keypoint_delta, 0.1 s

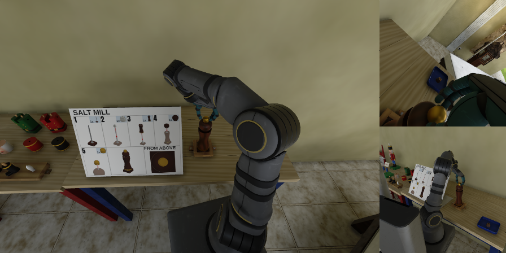R 64 428 437, 0 100 0, 99 0 -11, 29, tips 12 18 104, 21 61 106, 6 59 105. Base. Camera 1445, 0 74 67, 100 0 0

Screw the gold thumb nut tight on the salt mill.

R500500500500499469499499529t501498500i500502500m500505500 B500500500
